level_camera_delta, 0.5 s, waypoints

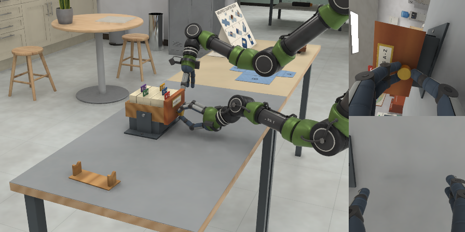R 49 619 1820, -8 100 2, 25 0 97, 126, tips 0 -79 143, 12 78 145, -12 77 145. L 29 620 1555, -91 -1 41, 4 99 10, 15, tips 0 14 144, 12 -18 146, -12 -17 145. Base. Camera 691, 0 37 93, 100 0 0

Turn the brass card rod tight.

R500500500t500499500i500501500m500500500 L500498499421499535501t500501500i500499500m500499500 B500500500
